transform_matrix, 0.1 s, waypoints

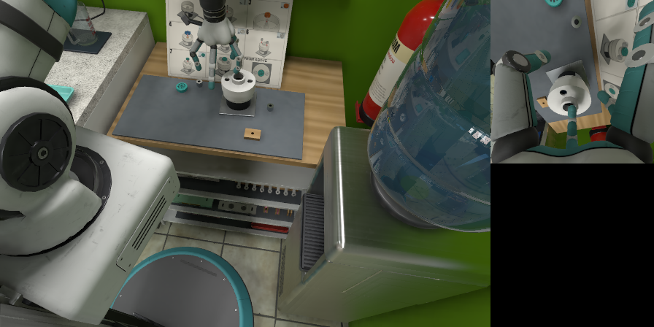R 671 69 142, 2 -2 -100, 52 -85 2, 102, tips 0 -64 147, 113 -37 129, 33 46 147, -34 46 147, -113 -37 129. Base. Camera 2 -266 704, 52 19 -83, 36 -93 2
matrix: 0.851 0.525 0.017 0.671 0.525 -0.851 -0.016 0.069 0.006 0.022 -1.000 0.142; gripper: 0.102; thumb: 0.000 -0.064 0.147; index: 0.113 -0.037 0.129; middle: 0.033 0.046 0.147; ring: -0.034 0.046 0.147; little: -0.113 -0.037 0.129
base: 0.000 0.000 0.000

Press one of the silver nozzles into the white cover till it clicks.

matrix: 0.719 0.695 0.030 0.672 0.695 -0.719 -0.013 0.117 0.013 0.031 -0.999 0.124; gripper: 0.078; thumb: 0.000 -0.053 0.147; index: 0.112 -0.037 0.129; middle: 0.024 0.034 0.147; ring: -0.024 0.034 0.147; little: -0.112 -0.037 0.129
